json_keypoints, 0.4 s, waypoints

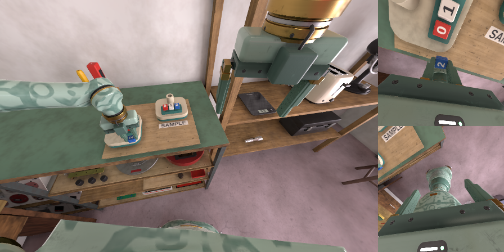R 333 -100 343, 0 0 -100, 0 -100 0, 110. L 417 263 84, 0 -1 -100, 36 -93 1, 27. Base. Camera 143 6 507, 64 5 -77, 7 -100 0
{"right": {"points": [333.4, -100.4, 462.8, 333.1, -35.4, 342.8, 333.2, -165.4, 342.8]}, "left": {"points": [416.3, 263.4, 203.5, 425.2, 240.4, 83.7, 408.0, 284.7, 83.4]}, "base": [0.0, 0.0, 0.000]}

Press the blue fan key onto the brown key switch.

{"right": {"points": [333.7, -100.3, 462.6, 333.5, -35.3, 342.6, 333.6, -165.3, 342.6]}, "left": {"points": [491.2, 297.2, 242.8, 493.4, 287.4, 122.8, 487.5, 306.5, 122.8]}, "base": [0.0, -0.1, 0.000]}
